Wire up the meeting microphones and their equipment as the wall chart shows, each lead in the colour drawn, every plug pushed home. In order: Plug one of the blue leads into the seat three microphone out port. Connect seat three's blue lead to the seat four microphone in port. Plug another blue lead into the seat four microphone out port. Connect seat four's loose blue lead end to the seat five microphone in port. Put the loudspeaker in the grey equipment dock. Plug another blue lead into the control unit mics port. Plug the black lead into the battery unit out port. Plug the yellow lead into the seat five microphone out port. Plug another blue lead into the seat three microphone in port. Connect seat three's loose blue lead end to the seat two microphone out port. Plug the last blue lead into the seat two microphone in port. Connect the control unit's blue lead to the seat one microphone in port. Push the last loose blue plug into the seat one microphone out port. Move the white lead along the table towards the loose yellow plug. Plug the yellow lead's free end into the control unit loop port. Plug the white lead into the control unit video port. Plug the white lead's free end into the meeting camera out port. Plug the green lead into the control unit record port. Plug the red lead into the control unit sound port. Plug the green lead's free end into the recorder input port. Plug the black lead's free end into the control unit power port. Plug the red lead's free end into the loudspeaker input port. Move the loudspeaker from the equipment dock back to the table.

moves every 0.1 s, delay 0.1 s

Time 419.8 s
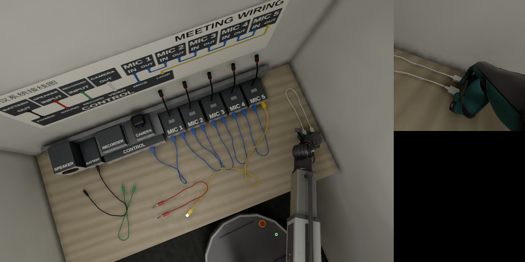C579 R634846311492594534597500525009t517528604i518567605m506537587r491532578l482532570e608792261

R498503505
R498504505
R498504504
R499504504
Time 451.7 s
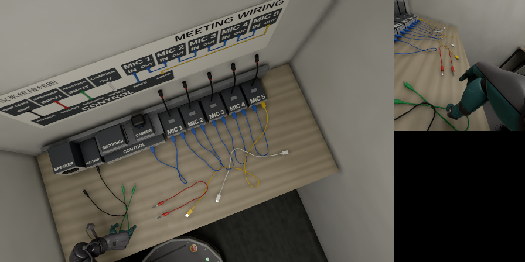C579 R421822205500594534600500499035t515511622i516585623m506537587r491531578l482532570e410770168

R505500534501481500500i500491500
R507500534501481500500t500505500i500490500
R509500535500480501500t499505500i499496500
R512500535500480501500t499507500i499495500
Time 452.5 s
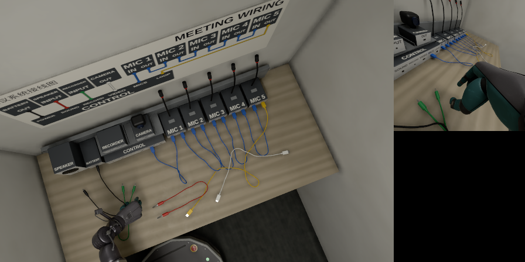C579 R428822231483594529587501550015t515523622i515569623m506537587r491531578l482532570e426770179

R531500529501481500500t500508498i500495499m500499499r500500499l501500500
R535501526500480501500t500503500i500501500m500499500r499500500
R538501521500480501500m500500501r499500500l500500501
R541500517501480500500t500498501m500500501r499500500
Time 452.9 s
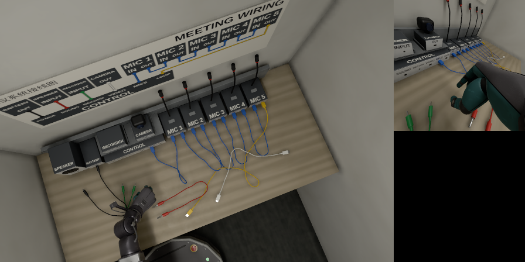C579 R441822243474594521567502574010t515526621i515567623m506536586r491531578l482532570e448770187

R543500512501481500500r501500500
R543500506500481500500r501500500
R542500501500481500500
R540500496500480500500
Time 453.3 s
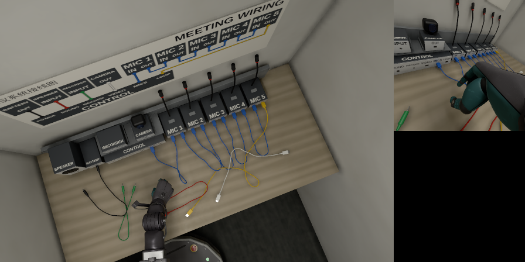C579 R458822247468594513544502590013t515525622i515570623m506536587r492531579l481532571e469770190

R537500491500480500500
R534500487500480499500
R529501484500480499500
R525502481500480500500
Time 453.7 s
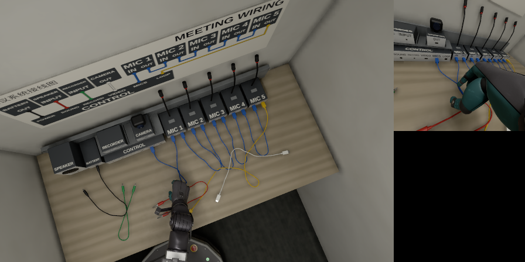C579 R474822242466594504518502598013t515525622i515570623m506536587r492531579l482532571e488770188

R521503478500480500500
R518505477500481500500
R514507475499481500500
R510509474499480499500
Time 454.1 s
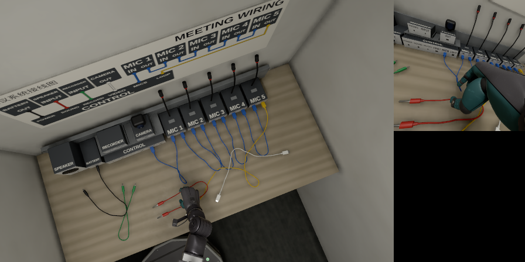C579 R481823234466594497493501600013t515525622i515570623m506536587r492531579l482532571e498771185

R506511473499480499500
R505513474499480500500
R504514479499480500500
R506515487499480500500
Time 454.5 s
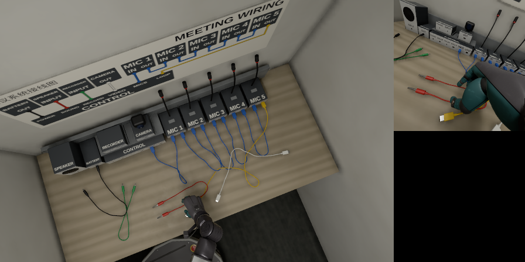C579 R485828221469594486463502593013t515525622i515570623m506536587r492531579l482532571e507775182

R509515496499480499500
R512515504499481499500
R513515507499481500500
R513515507499481500500
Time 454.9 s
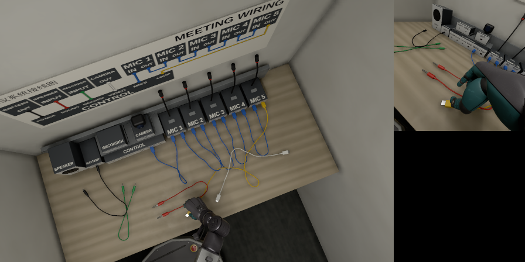C579 R489834219474594478441502581013t515525622i515570623m506536587r492531579l482532571e512779188

R512513506500483500500
R509510505500487500500
R505505502500493499500
R501501501
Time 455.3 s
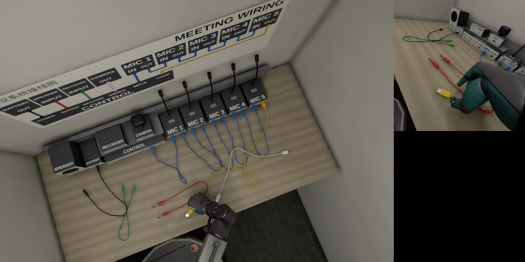C579 R494839221479594473423502564013t515525622i515570623m506536587r492531579l482532571e519784198

hold
R499500501
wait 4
R499500501
R498501501
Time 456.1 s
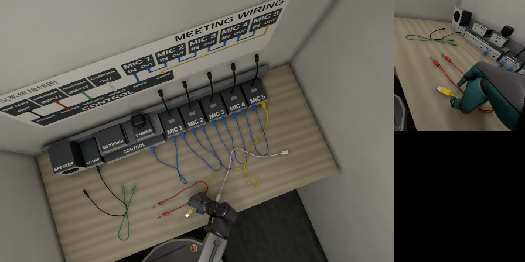C579 R495839221481594472422503563013t515525622i515570623m506536587r492531579l482532571e519784199

hold
R499500500
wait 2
R499501500
R498502498
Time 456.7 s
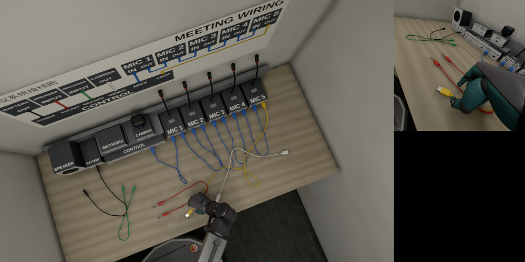C579 R494839221481594472422503563013t515525622i515570623m506536587r492531579l482532571e518784198

R497503497
R497503497
R497503497499500500500
R496503497
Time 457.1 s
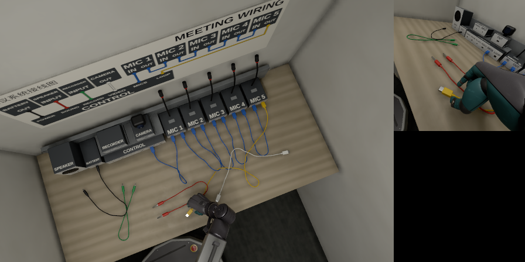C579 R493840220481594472422503563013t515525622i515570623m506536587r492531579l482532571e518785197

R496503497
R497502497
R497503497
R497503497500501501500
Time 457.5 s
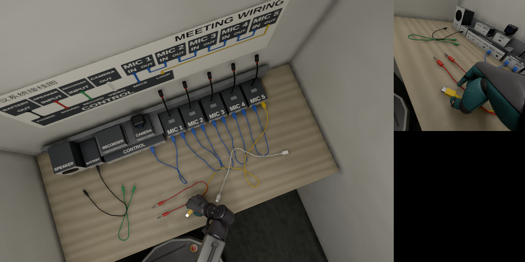C579 R492842218481594472422503563013t515525622i515570623m506536587r492531579l482532571e516786196

R497503497
R497503497
R498504498
R498505499
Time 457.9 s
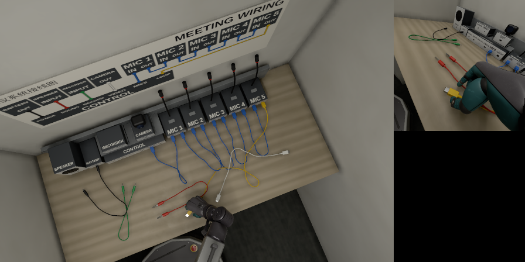C579 R491843216480594472423502564013t515525622i515570623m506536587r492531579l482532571e516787194

R498505499
R499505500
R500506501
R500506501
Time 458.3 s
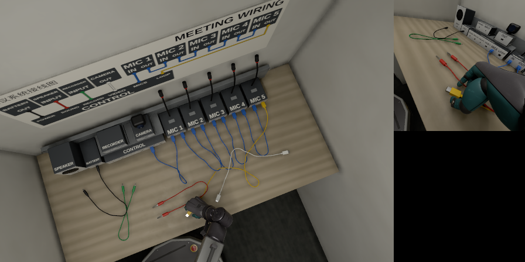C579 R491845216480594472423502563013t515525622i515570623m506536587r492531579l482532571e516789194

R499505501
R499503501
R500502501
R500502500
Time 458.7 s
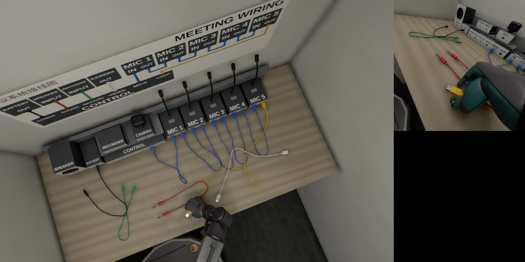C579 R491847216480594472423502563013t515525622i515570623m506536587r492531579l482532571e516791194

hold
hold
R499499501
R499498501
R499498501
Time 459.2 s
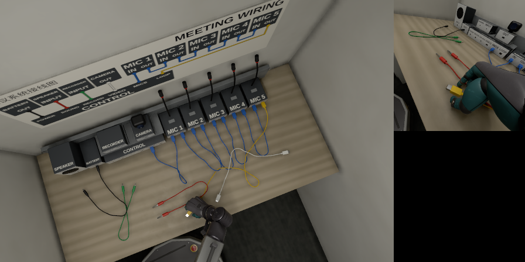C579 R491847216480594472423502563013t515525622i515570623m506536587r492531579l482532571e516790194

hold
hold
hold
Rt500504500i500496500
Rt500505500i500495500
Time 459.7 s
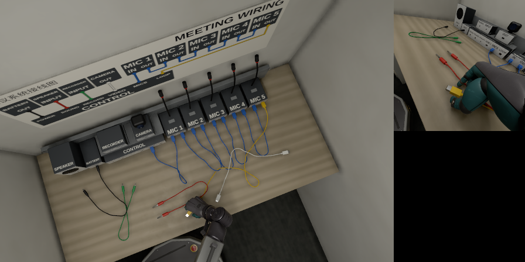C579 R491846216480594472423502563012t515525622i515569623m506536587r492531579l482532571e516790194

Rt500505500i500495500
Rt500505500i501495500
Rt500504500i501495499
Rt500504500i501495499
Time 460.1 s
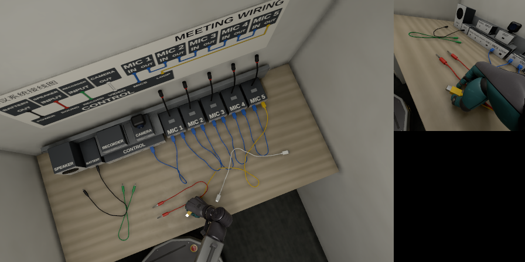C579 R491846216480594472423502563004t515531622i516563622m506536587r492531579l482532571e516790194

Rt500505500
Rt501511496i501492498m500500498r500499498l501500499
Rt502521491i503480494m500498496r500499496l502499496
Rt504529485i505470488m500498496
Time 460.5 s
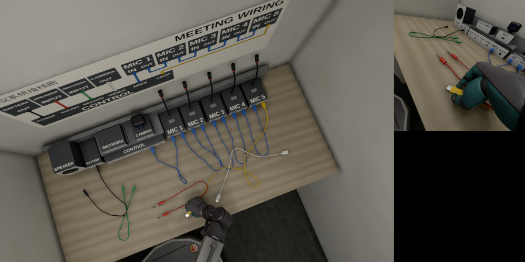C579 R491846216480594472423502563000t515534622i516562622m506536586r492531578l482532570e516790194

Rm500498496r500499496l502499496
Rt504528486i506468487m500498496r500499496l502499496
Rm500498496r500499496l501499496
Rm500499496r500499496l501499496
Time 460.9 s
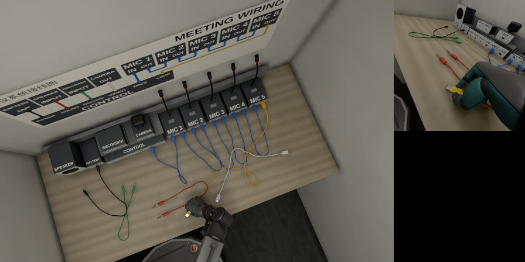C579 R491846216480594472423502563000t515535622i516560622m506533581r492530574l484530564e516790194

Rt504530485i505471488m501499496r500499496l501500496
Rl501499501
hold
hold
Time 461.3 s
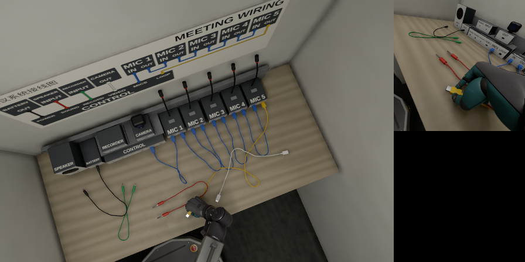C579 R491846216480594472423502563000t515534622i517559622m507532577r492529570l484529562e516790194

hold
hold
hold
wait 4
R501489501
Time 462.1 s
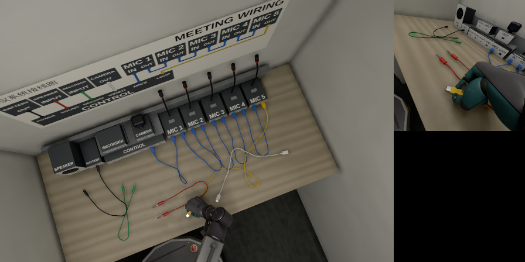C579 R491846216480594472423502563000t515534622i517559622m507532577r492529571l484529562e516790194

R502478503
R507472508500504500500
R511471513500508500500
R514472515499513500500
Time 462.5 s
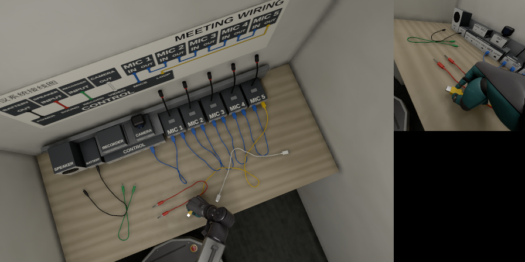C579 R493836219478594473426502568000t514534622i517559622m507532577r492529571l484529562e518781195

R514475515499517500500
R514477515500519499500
R514477516500519499500
R513478519500519500500
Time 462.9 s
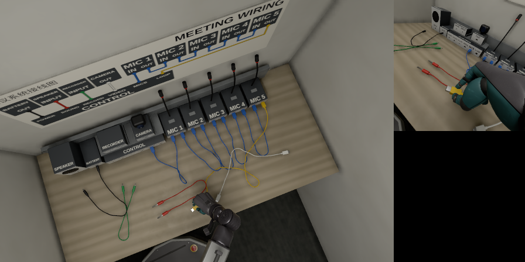C579 R499825225473594479446503584000t514534622i517559622m507532577r492529571l484529562e520772193

R511481522500519500500
R507485525500520500500
R503490528500519499500
R499495530500519499500
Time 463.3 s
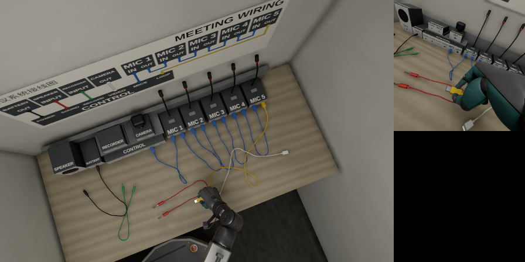C579 R502819234468594485468504595000t514534622i517559622m507532577r492529571l484529562e521768194

R496499531500519500500
R493503531500519500500
R492505531500520500500
R492505530500520499500
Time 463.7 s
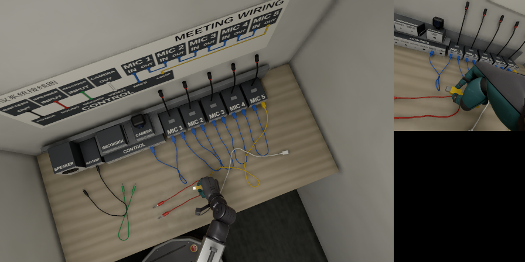C579 R500819249465594495499505600000t514534622i517559622m507532577r492529571l484529562e513767200

R492505529500519499500
R492507530500519499500
R491509529500519500500
R489514526501519500500
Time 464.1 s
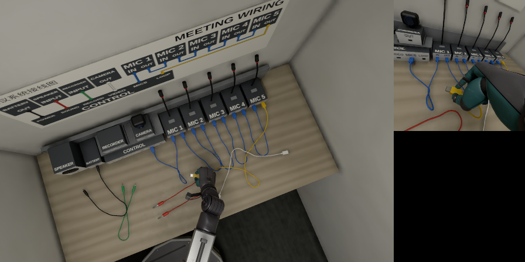C579 R498821259465594503522505597000t514534622i517559622m507532577r492529571l484529562e507769206

R488519520500519499500
R487523511500520499500
R484525504500519500500
R478521501500519500500
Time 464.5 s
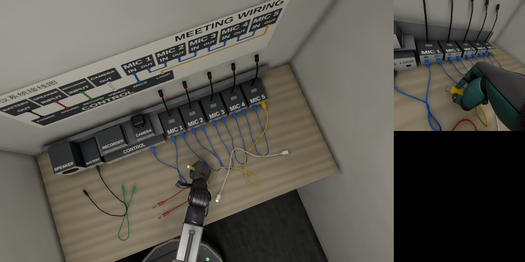C579 R492831266468594513551505586000t514534622i517559622m507532577r492529571l484529562e493777210

R473515502500519500500
R469508503500520500500
R468504504500520500500
R468502506499520500500
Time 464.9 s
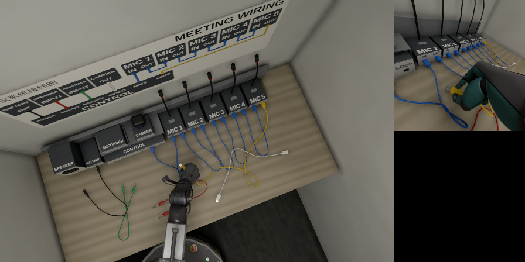C579 R480835267473594522573505569000t514534622i517559622m507532577r492529571l484529562e475780211

R469502508499519500500
R469504511500519500500
R471507513500519500500
R475509517500520501500
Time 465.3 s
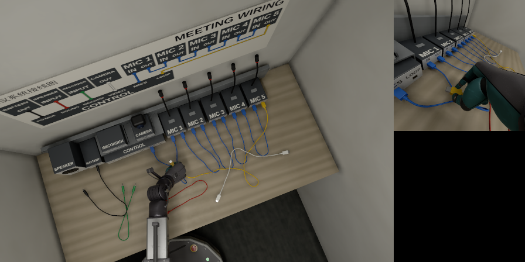C579 R468837271480594528588505546000t513534622i517559622m507532577r492529571l484529562e458782218

R479511521500519501500
R484511524499512501500
R487510525499505500500
R491507521
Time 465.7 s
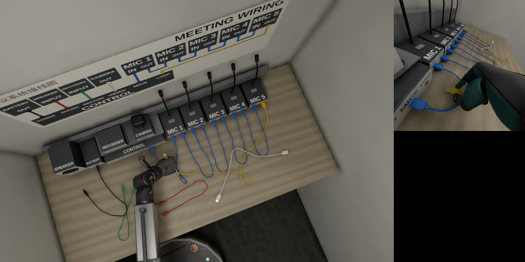C579 R461840279485594531595506529000t513534622i517559622m507532577r492529571l484529562e449785228

R494505515
R497502508
hold
hold
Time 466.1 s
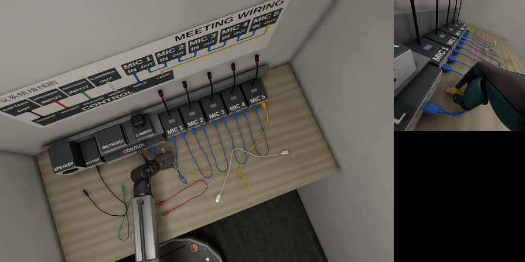C579 R459842285485594530595506529000t513534622i517559622m507532577r492529571l484529562e446787235

hold
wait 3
R501500501
hold
hold
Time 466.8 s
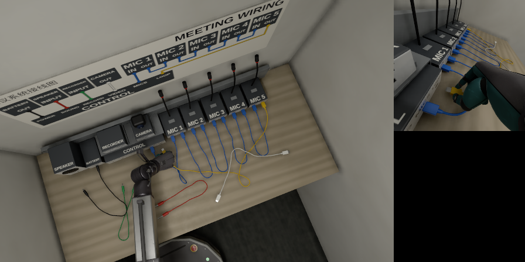C579 R459842285485594531595506529000t513534622i517559622m507532577r492529571l484529562e446787235

R500500500
hold
R500500500500501500500
R499500502500502501500
R498500504499504501500
R497501506499505501500
R497501506499505501500
